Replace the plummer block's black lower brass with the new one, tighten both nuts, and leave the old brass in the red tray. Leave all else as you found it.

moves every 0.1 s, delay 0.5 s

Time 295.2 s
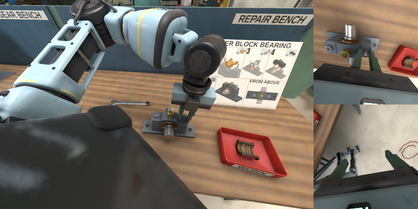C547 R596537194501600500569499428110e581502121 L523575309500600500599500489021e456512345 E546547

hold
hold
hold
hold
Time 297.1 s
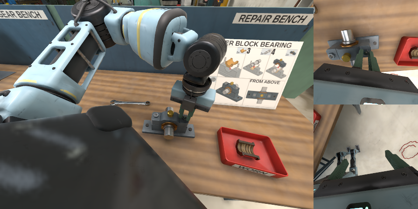C547 R596537194501600500569499428110e580502121 L523575309500600500586500448016e455514345 E546547

L500501499500552501500e502507502
L500501499500551501500
L500501499500551500500
L500501499499552500500e501506501
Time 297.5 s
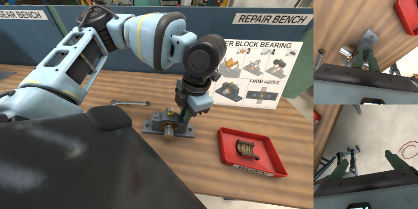C547 R596537194501600500569499428110e581502121 L522575309500600500524500403016e456517346 E546547

L500501498499552500500
L500501498499551500500
L500501498499551500500e503506500
L500501498500550501500
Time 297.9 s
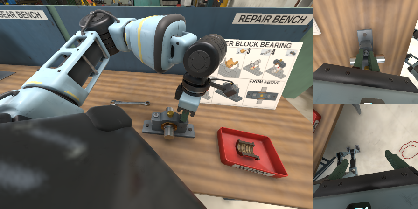C547 R596537194501600500569499428110e581502121 L522575309500600500449500414016e456520347 E546547

L500501498500542501500
L500501498499532500500
L500501498499526500500
L500501498499522500500e500501500
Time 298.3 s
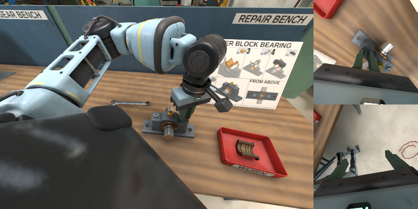C547 R596537194501600500569499428110e581502121 L522575309500600500403500475016e457524348 E546547

L500501498499519500500
L500501498499515500500
L500501499499510500500
hold
